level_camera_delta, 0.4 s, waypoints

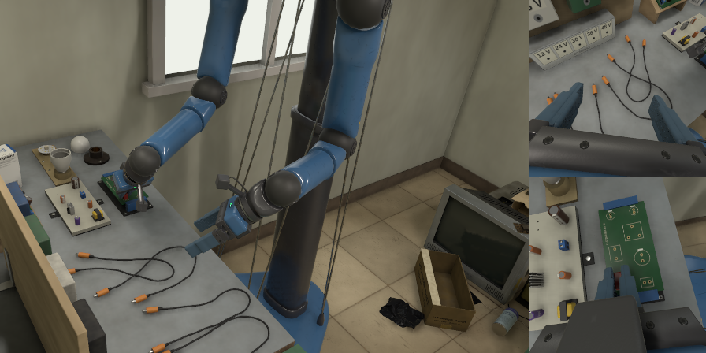R -301 848 1180, -37 79 50, 80 0 60, 11. L -67 731 872, -77 64 -3, 7 13 99, 94. Base. Camera 901, 6 54 84, 99 -11 0

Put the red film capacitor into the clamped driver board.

R500501500500499500515 L500500500 B500500500
